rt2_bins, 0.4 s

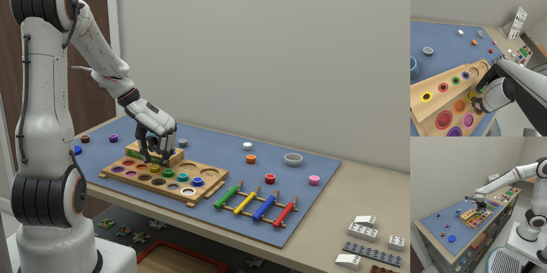R 532 44 72, -3 9 -100, 34 -94 -10, 10, tips 21 44 177, 22 89 179, 9 62 105, -14 57 94, -30 55 85. Base. Camera -509 -580 677, 84 37 -41, 41 -91 1

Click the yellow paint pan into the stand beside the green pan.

0 128 128 126 128 128 128 255 128 134 128 129 123 128 128 128 128 128 128 128 128 128 128 128 128 128
